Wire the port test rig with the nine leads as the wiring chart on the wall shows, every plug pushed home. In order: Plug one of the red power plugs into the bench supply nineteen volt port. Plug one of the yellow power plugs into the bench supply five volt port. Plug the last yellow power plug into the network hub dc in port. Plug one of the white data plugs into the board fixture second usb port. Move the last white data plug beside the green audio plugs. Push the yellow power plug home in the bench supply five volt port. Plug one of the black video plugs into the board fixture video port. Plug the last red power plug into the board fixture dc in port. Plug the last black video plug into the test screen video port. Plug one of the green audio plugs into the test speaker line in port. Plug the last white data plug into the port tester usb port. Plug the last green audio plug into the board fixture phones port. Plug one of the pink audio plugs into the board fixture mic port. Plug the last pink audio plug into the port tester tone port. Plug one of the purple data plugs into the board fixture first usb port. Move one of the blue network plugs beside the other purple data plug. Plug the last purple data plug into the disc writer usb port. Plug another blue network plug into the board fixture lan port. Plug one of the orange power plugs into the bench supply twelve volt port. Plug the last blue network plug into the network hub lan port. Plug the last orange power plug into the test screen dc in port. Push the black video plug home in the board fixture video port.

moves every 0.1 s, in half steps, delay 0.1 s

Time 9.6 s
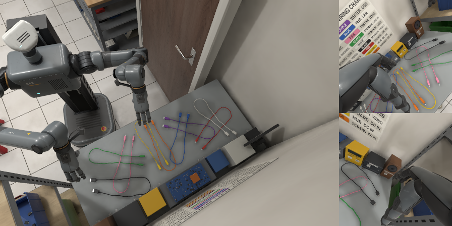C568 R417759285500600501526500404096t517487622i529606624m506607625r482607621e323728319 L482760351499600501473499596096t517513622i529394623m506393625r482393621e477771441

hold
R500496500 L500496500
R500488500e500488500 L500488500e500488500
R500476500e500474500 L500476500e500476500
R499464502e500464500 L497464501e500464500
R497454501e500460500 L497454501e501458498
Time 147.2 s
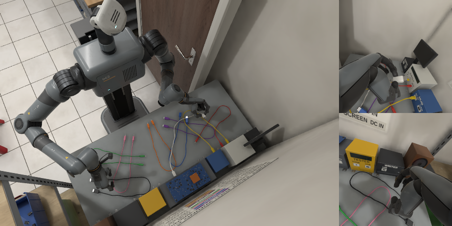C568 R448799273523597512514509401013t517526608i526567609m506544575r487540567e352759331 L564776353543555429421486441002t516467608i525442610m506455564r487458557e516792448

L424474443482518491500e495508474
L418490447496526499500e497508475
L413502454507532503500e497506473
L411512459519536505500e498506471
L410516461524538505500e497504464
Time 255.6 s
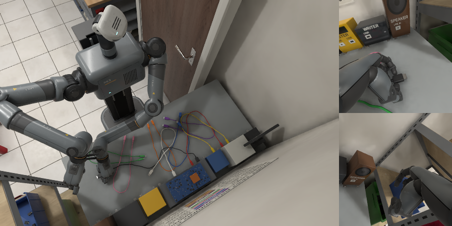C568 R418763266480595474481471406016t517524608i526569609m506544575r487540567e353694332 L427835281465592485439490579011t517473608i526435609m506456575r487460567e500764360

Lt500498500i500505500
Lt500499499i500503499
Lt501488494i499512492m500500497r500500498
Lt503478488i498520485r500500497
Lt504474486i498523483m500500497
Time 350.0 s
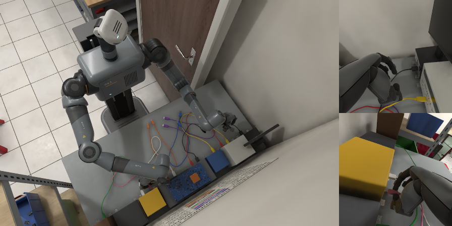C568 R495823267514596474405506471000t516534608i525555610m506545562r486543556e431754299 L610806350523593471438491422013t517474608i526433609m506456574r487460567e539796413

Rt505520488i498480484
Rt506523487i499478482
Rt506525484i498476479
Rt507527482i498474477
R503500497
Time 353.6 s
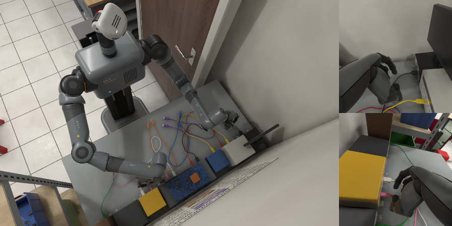C568 R495815268524592470404518480006t517530608i525562609m506544575r487540567e425748297 L610796350523593471438491422013t517474608i526433609m506456574r487460567e540788413

R502464501e502462501 L500464500e499460502
R500468500e502462501 L500468500e497462503
R499482502e501474503 L500482500e497472503
R499496502
hold
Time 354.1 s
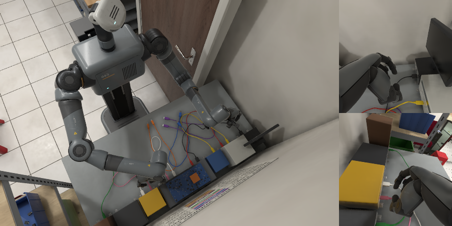C568 R495807269524593471404518480006t517530608i525562609m506544575r487540567e425738298 L610788350523593471438491422013t517474608i526433609m506456574r487460567e539778413

hold
hold
hold
L497500501499502502500
L494506500501508503500
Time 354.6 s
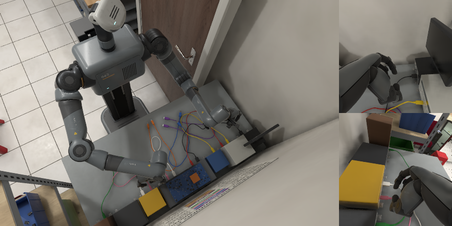C568 R495807268524593471404518480006t517530608i525562609m506544575r487540567e425738298 L610788349523593471438491422013t517474608i526433609m506456574r487460567e539778413

L484518496504518506500
L475530493508530512500
L462540492511542517500
L452546492512554520500e480518529
L440552494512562520500e474520535
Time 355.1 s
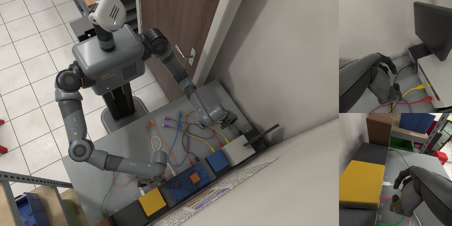C568 R495807268524593471404518480006t517530608i525562609m506544575r487540567e425738298 L602796348505596473420488441013t517474608i526433609m506456574r487460567e537780417

L427554493511570521500e472518540
L416556495511580521500e469518546
L409554501509584521500e468518550
L401550507505588519500e465516553
L396542509500590517500e462512554
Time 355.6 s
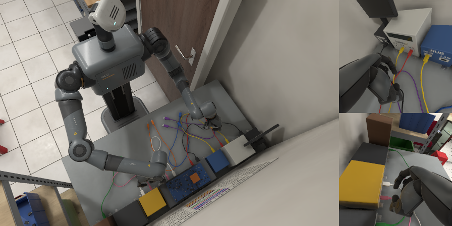C568 R495807268524593471404518480006t517530608i525562609m506544575r487540567e425738298 L579811348472596492404473507013t517474608i526433609m506456574r487460567e529785429

L395534511495590513500e459508555
L396526514490588509500e459506555
L397520516486584508500e460504553
L402512516483576506500e462502549
L411504515480568503500e464498544
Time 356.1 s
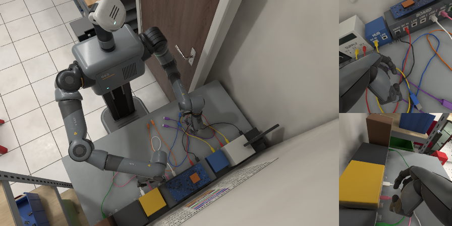C568 R495807269524593471404518480006t517530608i525562609m506544575r487540567e425738298 L550818352466593511443470577013t517474608i526433609m506456574r487460567e519787444

L420498514478562502500e465496540
L431494512478552500500e470496533
L445494509481542499500e474496529
L457494507483532500500e481496523
L468494505487522501500e487496516
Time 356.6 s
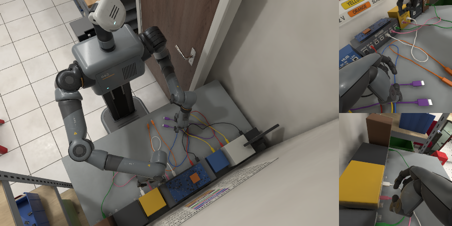C568 R495807269524593471404518480006t517530608i525562609m506544575r487540567e425738298 L531817355471595508489488599013t517474608i526433609m506456574r487460567e510786454

L481496504494512500500e492498510
hold
hold
R478498496499516502500 L491520501499500502500
R456498492500532504500 L482540502
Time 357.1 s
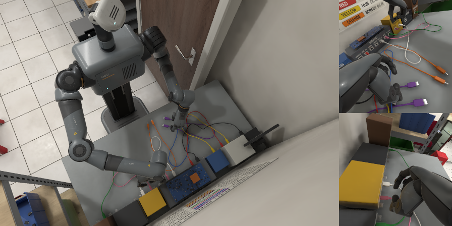C568 R494807268523593470403518481006t517530608i525562609m506544575r487540567e425738298 L527817355472596506496493600013t517474608i526433609m506456574r487460567e508786456

R438498489502542505500 L480546503500502500500
R426498486502550507500e479490492 L482540502
R419496482502556507500e479474488 L484538502
R417496481504560506500e477468487 L487534501
R419496482506558507500e474470490 L490530503
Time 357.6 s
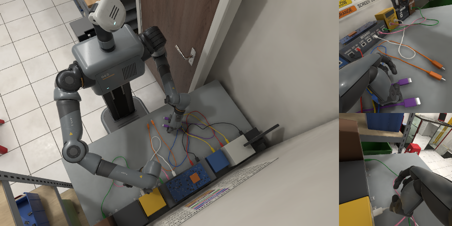C568 R475806265503594465404513526006t517530608i525562609m506544575r487540567e420736296 L522829356472596506497493600013t517474608i526433609m506456574r487460567e504786459

R423496483507554505500e476476491 L490526503500502500500
R435496486505546504500e477484493 L493522502
R449496487503536503500e480494497 L496518500
R471498493504520501500e485498499 L497510501
R490500498502506501500 L499506502
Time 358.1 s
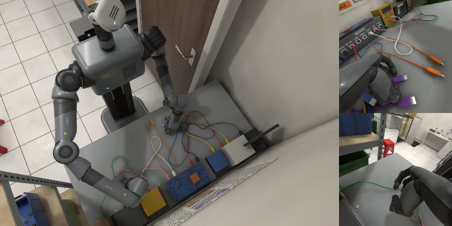C568 R456805261486595472424508564006t517530608i525562609m506544575r487540567e413731294 L521834356472596506498493600013t517474608i526433609m506456574r487460567e502785459

hold
hold
R502500501500500500500 Lt501497500i500503500
L499504502497500501500t500495500i499505500
hold
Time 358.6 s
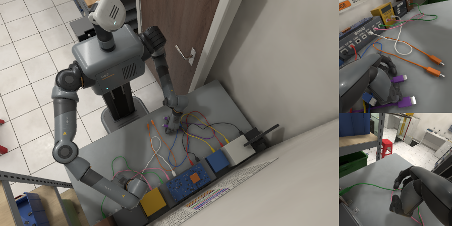C568 R456805261485595472425507565006t517530608i525562609m506544575r487540567e413731294 L521834356472596507498493600012t517474608i526435609m506456574r487460567e502785459

Li500505500
Li500505500
Lt500498500i500505500
Lt500502500i500501500
Lt501492495i499509494m500500499r500500499
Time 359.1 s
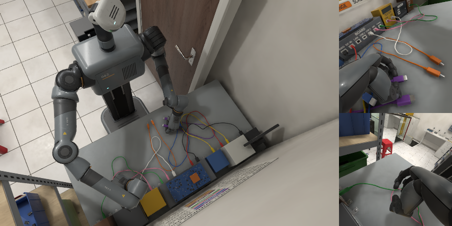C568 R456806261485595472424507565006t517530608i525562609m506544575r487540567e413731294 L520834356472596506498493600004t518470608i525441610m506456574r487460567e502785459

Lt503481489i499518487m500500497r500500497
Lt504474485i498523482
Lm500500497r500500497
Lt504473485i498525481m500500497r500500497
Lm500500497r500500497
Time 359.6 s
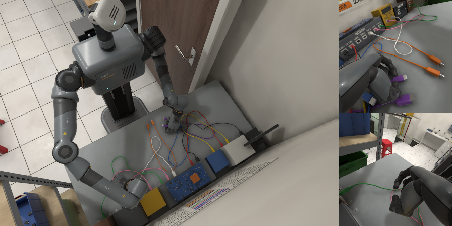C568 R456805261485595472424507565006t517530608i525562609m506544575r487540567e413731294 L520835356472596506498494600003t518468607i525442609m506456571r487460563e502785459

Lt504473484m500500497r500500497
Lm500500497r500500497
hold
L498504499i498525480m500500497r500499498
L496504494
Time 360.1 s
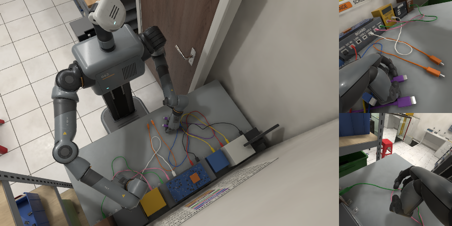C568 R456805261485595472424507565006t517530608i525562609m506544575r487540567e413731294 L520834356472596505498494600003t517468607i525442609m506456567r487460559e502785459

L494504489
L492504486m500499498r500499499
L492504486
hold
hold
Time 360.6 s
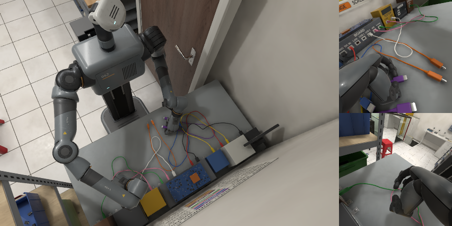C568 R456805261485595472424507565006t517530608i525562609m506544575r487540567e413731294 L519834354472596505498494600003t517468607i525442609m506455563r487458557e502786457

hold
Lt503482491i499517489
Lt501497499i500503499
Lt500501500i500499500
Lt500502500i500498500
Lt500502500i500497500
Lt500503500i500497500
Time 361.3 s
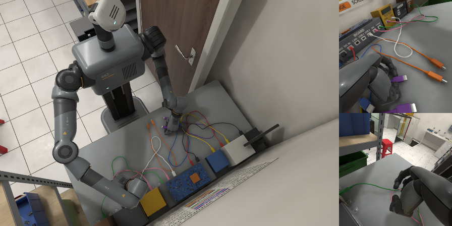C568 R456806261485595472424507565006t517530608i525562609m506544575r487540567e413731294 L519835354472596505498494600005t517470607i525441609m506455563r487458557e502786457

Lt500504500i500494500m500501503r500501503
L500500500t500502500m500501507r500501505
Lt500499500i500497500m500501508r500502506
Lm500501507r500501506
L500502500m500500505
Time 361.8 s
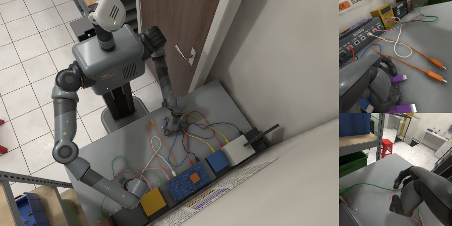C568 R456805261485595472425507565006t517530608i525562609m506544575r487540567e412731294 L519835353472596506498494600011t517473607i526435609m506456569r487459562e502786457

L499504502r500500503
hold
Lm500500501
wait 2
L499504502503500499500t500497500i499504500
Lt500496500
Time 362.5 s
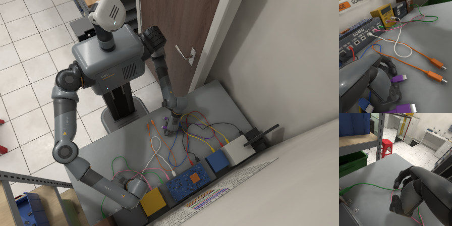C568 R456806261485595472425507565006t517530608i525562609m506544575r487540567e413731294 L519835354472596505498494600009t517472607i526435609m506457575r487460566e502786457

Li499504500
R500500500 L501504503502500501500i499504500
Lt500501501i499504501
Lt501493497i499508496m500500499r500500499
L499502502t503483491i499516489m500500497r500500497
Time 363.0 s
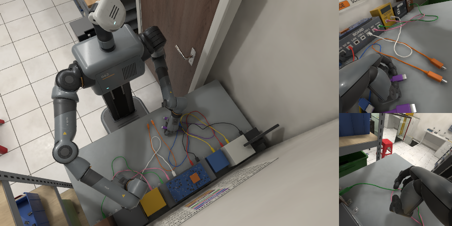C568 R456806261485595472424507565006t517530608i525562609m506544575r487540567e413731294 L519835354472596506498493600004t517469607i525440609m506457575r487460566e502786457

L500486500496492499500t504474484i498522482
L502468494492484499500t504477487i498521485m500500497r500500497
L506456483490472498500t504478489i499520487m500500497r500500497
L512458470493460497500t503483492i499517490m500500497e459504489
L517466455494448498500t503487494i499514492m500500497r500500497e479508481
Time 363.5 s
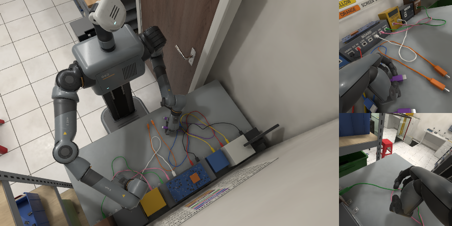C568 R456805261485595472424507565006t517530608i525562609m506544575r487540567e413731294 L520829352472596498486498599002t517467607i525441609m506456571r487460562e497786458

L523478445496444499500t503484491i499516489m500500497r500500497e500510472
L528484440498442499500t504481489i499519487m500500497e509514461
L527486442500440500500t504478488i498521485m500500497r500499498e512514453
L522486444500440500500t504476486i498523483m500500497r500499498e514514447
L518488447498440499500t505474483i498525480m500499498e519514445
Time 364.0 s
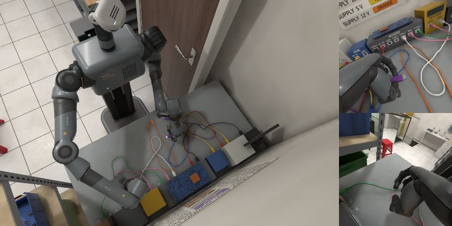C568 R456805261485595472424507565006t517530608i525562609m506544575r487540567e412731294 L526823337478596484438499578002t517467607i525441609m506456566r487460558e496789449

L511490455498440499500r500499499e523510447
L504492461498440499500t506472483i498526480m500499499r500498499e528508444
L500494466498440499500e530504439
L500494468500440500500e533502431
L497494469500442500500e532496422
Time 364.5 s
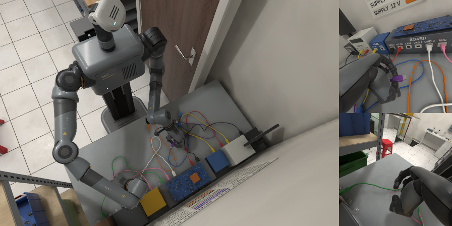C568 R456806261485595472424507565006t517530608i525562609m506544575r487540567e412731294 L529821325489596475407500537002t516467608i525441610m506455564r486457556e503792433

L495496468500442500500i498527478e530492417
L498496465500440500500e511488410
L502498462499440502500e481484405
L503504454500442506500e479476400
L504512446499444508500e500464395
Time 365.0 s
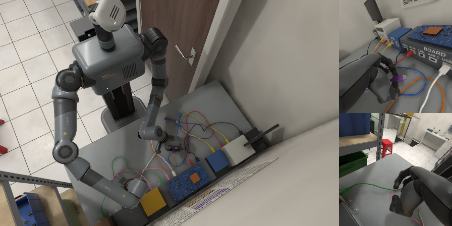C568 R456805261485595472424507565006t517530608i525562609m506544575r487540567e412731294 L530820315506596473403500476002t516466608i525441610m506455563r486457556e506789410

L510518442498450510500e515456401
L513522443498456512500e515452411
L512520453496464509500e512454425
L510514463497472507500e509460443
L505506481498486506500e505478470
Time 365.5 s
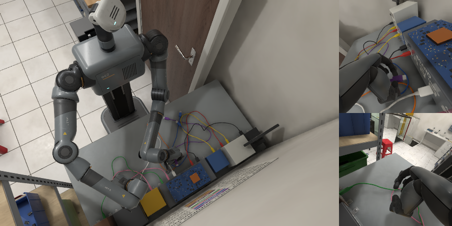C568 R456806261485595472424507565006t517530608i525562609m506544575r487540567e412731294 L532825300510597476424492436002t516466608i525441610m506455563r486457556e508778384

hold
L499500502t506474484i498526479
Lt505478487i498523483m500499499r500500499
Lt505482490i499519486m500499498r500499498
Lt504486493i499516490
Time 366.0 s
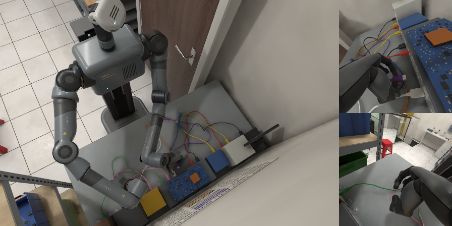C568 R456805261485595472424507565006t517530608i525562609m506544575r487540567e412731294 L532826298509597476428490431002t516467608i525441610m506455563r486457556e508775380

L504500495500498500500t504487494i499515490r500499500
L509500487497496501500m500501501r500500501
L512500481e513484484
L511500483497496501500e515482482
L510500485497496501500t504485493i499516490e512484485
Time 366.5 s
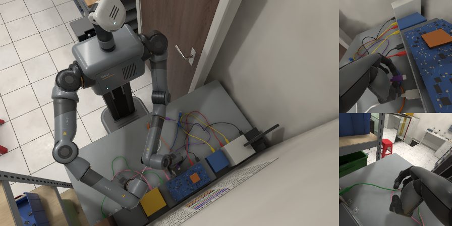C568 R456806261485595472424507565006t517530608i525562609m506544575r487540567e412731294 L534826295509596475430488430002t517467608i525441610m506455562r486456556e509773378

L507500488496496500500t503487494i499515491e509488488
L506498490e508488490
L506498490t504485493i499516490e508488490
L506500490e507488488
L506502490t504487494i499515491e507488488
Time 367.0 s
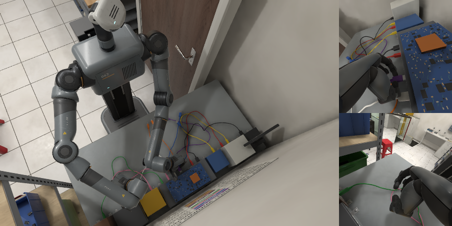C568 R456805261485595472424507565006t517530608i525562609m506544575r487540567e413731294 L536826292510596473432487428002t516467608i525441610m506455563r486456556e512769375

L506500490t504484492i499517488e506488490
Lt505481490i499520486
Lt506479488i498522484r500501501
Lt507476486i498524481
Lt508474484i498525479
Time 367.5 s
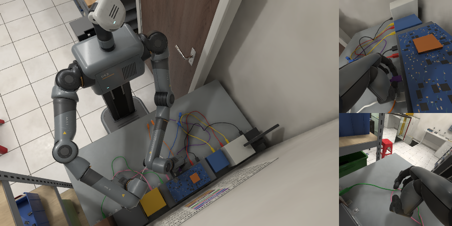C568 R456805261485595472424507565006t517530608i525562609m506544575r487540567e413731294 L537826291510596473432487428002t515467607i525441610m506455563r486457556e513767373

Lt508473483i498526478
hold
L504500495500498500500
L504502489500488500500e495478479
L506502483500482500500e492462465
L508500479500482500500e489458462
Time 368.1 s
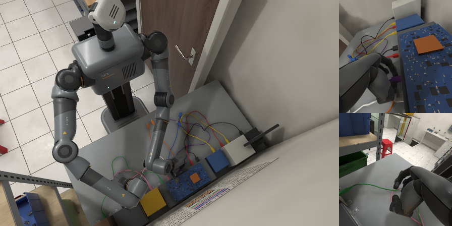C568 R456805262485595472424507565006t517530608i525562609m506544575r487540567e413731294 L537826290511596474436487424001t513466607i525441610m506455563r486457557e513765372

L511500478500486500500e486460465
L511500476e487464472
L513500477
R502504494 L511500478
hold
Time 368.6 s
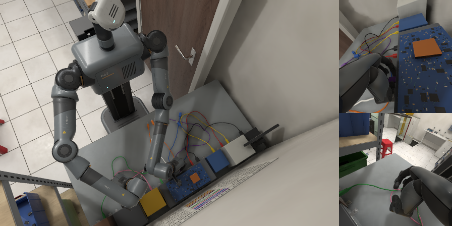C568 R456805262486595472424508565006t517530608i525562609m506544575r487540567e413731294 L538826288514596476443487419000t508464606i525441610m506455563r486457557e511758365

hold
hold
hold
hold
L504502491t510481489i498521485
L502500494t504493497i500508496
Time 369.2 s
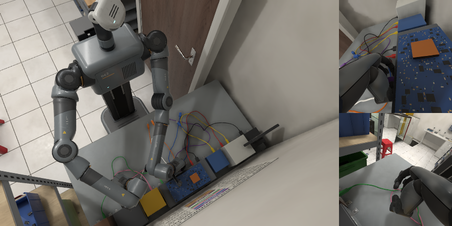C568 R456805262485595472424508565006t517530608i525562609m506544575r487540567e412731294 L538826288514596476443488419000t508464606i525441610m506455563r486457557e510757364

L501500498t500501500i500499500e516506508
L497500501t500502500e521506512
L495504509497504501500t500503500i500498500e524522522
L489506517495508502500t500503500i500498500e527538536
L487506523494510504500t501507501i500495500m500500502r500501502e525540542
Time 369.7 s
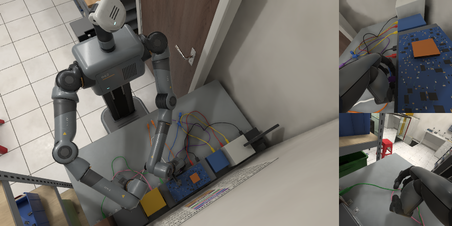C568 R456806261485595472425507565006t517530608i525562609m506544575r487540567e412731294 L538826288513596473441486420002t508466606i525439610m506455563r486457557e515760367

L487506523494510504500t505508502i500495499m500500506r500501505
L487506523495510502500t507507501i500497499m500500507r500501505
L489506522495508502500t509505501i500500499m500500506r500501506
L493504512t506501501m500500505r500501505
L498502506500502500500t502499500m500501505r500501504
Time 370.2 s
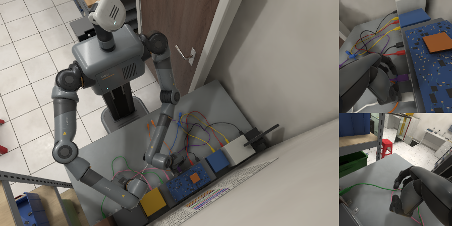C568 R456806261485595472425507565006t517530608i525562609m506544575r487540567e412731294 L534827294507594467435479426013t517475607i526435609m506455570r487459563e521770379

L499500502t500498500
R500500500 Lt499498500r500500501
Lt500497500i500503500m500500501r500500501
L497498501t500496500i500505500
Lt500496500
Li500505500
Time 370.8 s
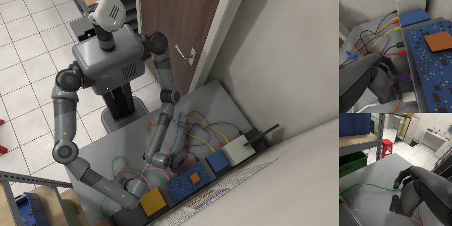C568 R456806261485595472425507565006t517530608i525562609m506544575r487540567e412731294 L534827294507594467435480427007t518471608i525438609m506456575r487460567e521771380

L499500502t500498500i500505500
Lt500498500i500505500
Lt500497500i500505500
Lt500496500i500505500
Lt500496500i500505500
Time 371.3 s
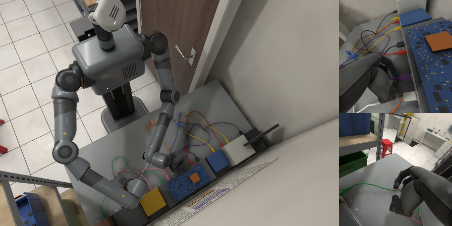C568 R456806261485595472424507565006t517530608i525562609m506544575r487540567e412731294 L534827295507594467435480427000t518467608i525445609m506456575r487460567e521771380

Lt500496500
Lt500496498i500504498
Lt501488493i499511492m500500497r500500497
Lt503481489i499517487
Lt503480488i498518486m500500497r500500497
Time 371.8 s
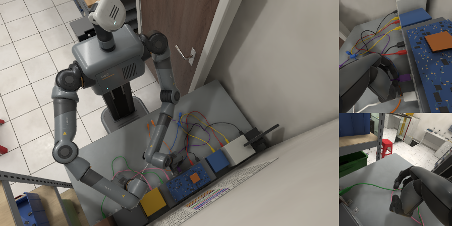C568 R456806261485595472424507565006t517530608i525562609m506544575r487540567e412731294 L534827295507594467435480427000t517464608i524449609m506456574r487460566e521771380

Lt504482490i499516488m500500497r500500497
Lt504486492i499514490m500500497r500500497
Lt503490495i499510493m500500497r500500497
Lt502492496i499508495m500500498
Lt502496498i500503497m500500501r500500501
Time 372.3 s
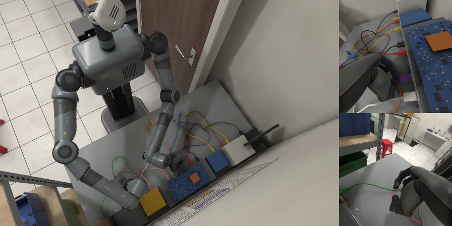C568 R456806261485595472424507565006t517530608i525562609m506544575r487540567e412731294 L534827295507594467435480427000t516460606i524451607m506456569r487460561e521771380

Lt501503500i500494500m500500504r500500504
Lt501507501i501489501m500500506r500500506
Lt502508501i501489501m500500505
Lt502506501i501492501
Lt500503501i500497501
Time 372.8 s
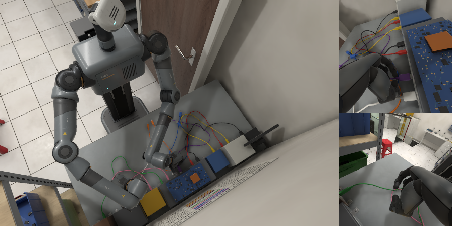C568 R456806261485595472424507565006t517530608i525562609m506544575r487540567e412731294 L534827295507594467435480427001t517466607i525441608m506456574r487460566e521771380

Lt500500501
Li500501500
L500502500t500499500
L503504499
L503504499
hold
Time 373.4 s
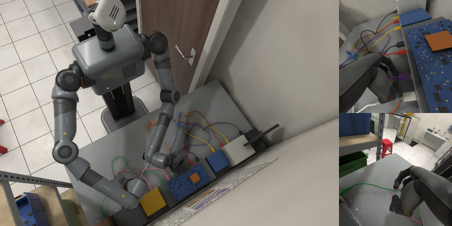C568 R456806261485595472424507565006t517530608i525562609m506544575r487540567e412731294 L534827295508594467435480427004t518468608i525439609m506456575r487460567e521771380

L500502500
hold
hold
hold
Lt500496500i500505500
hold
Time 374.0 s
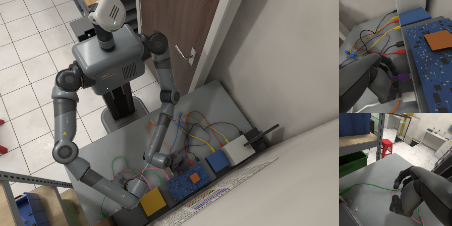C568 R456806261485595472424507565006t517530608i525562609m506544575r487540567e412731294 L534828294507594467435480427004t518468608i525439609m506456575r487460567e521771380

Lt500496500i500505500
Lt500497500i500505500
Lt500497500i500505500
Lt500496500i500503500
Lt501496497i500505497m500500499
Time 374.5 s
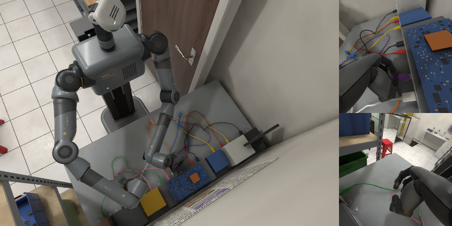C568 R456806261485595472424507565006t517530608i525562609m506544575r487540567e412731294 L534828294507594467435480427000t517464608i525446610m506456575r487460567e521771380

Lt502488493i499512492m500500497r500500497
Lt503481488i499518487
Lt503481488i499518487m500500497r500500497
Lt503481489m500500497r500500497
Lm500500497r500500497
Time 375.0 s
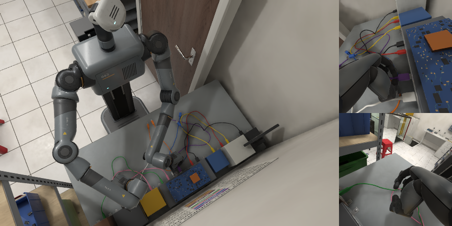C568 R456806261485595472424507565006t517530608i525562609m506544575r487540567e412731294 L534828294507594467435480427000t518462606i524448608m506456571r487460563e521771380

Lt502486493i499513492m500500497r500500497
Lt501490496i499510495m500500497r500500497
Lt501492497i499508496m500500497
Lt501493497i500506497m500500499
Lt500498498i500501498m500500503r500500503
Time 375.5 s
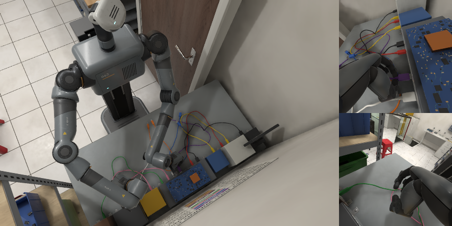C568 R456806261485595472424507565006t517530608i525562609m506544575r487540567e412731294 L534828294507594467435480427000t518462607i524447609m506456567r487460559e521771380

Lt500504500i501495500m500500506r500501506
Lt500505500i501493500m500500506r500500507
Lt500505501i501493501m500500505
hold
Li500499500
